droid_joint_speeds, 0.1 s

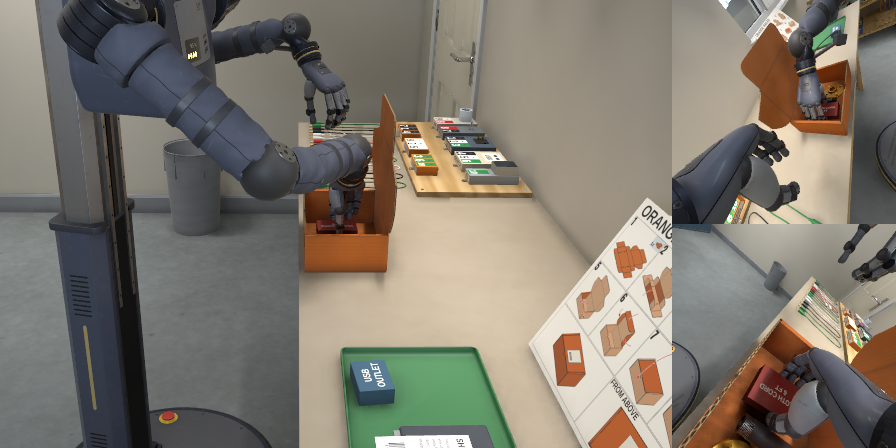R joints 49 2 -88 77 72 -51 -39, 357 175 870, 0 0 -100, -29 96 0, 50, tips 15 12 124, 21 77 126, 4 77 126, -13 77 122, -28 90 109. L joints -49 38 50 138 78 -73 -30, 272 375 1037, 0 1 -100, -85 53 0, 38, tips 15 -20 124, 21 -74 125, 4 -74 125, -13 -74 122, -27 -76 109. Torso joints 834. Base. Camera 642 -1271 1505, -18 90 -40, 98 21 3

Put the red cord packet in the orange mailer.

[-0.01, 0.00, 0.00, -0.01, -0.01, 0.01, 0.00, 0.63, 0.000, 0.000, 0.000, 0.000, 0.000, 0.000, 0.000, 0.000, 0.000, 0.000, 0.000, 0.000, 0.000, 0.000, 0.000, 0.00, 0.00, 0.00, 0.00, 0.00, 0.00, 0.00, 0.61, 0.000, 0.000, 0.000, 0.000, 0.000, 0.000, 0.000, 0.000, 0.000, 0.000, 0.000, 0.000, 0.000, 0.000, 0.000, 0.000, 0.000, 0.000, 0.00]
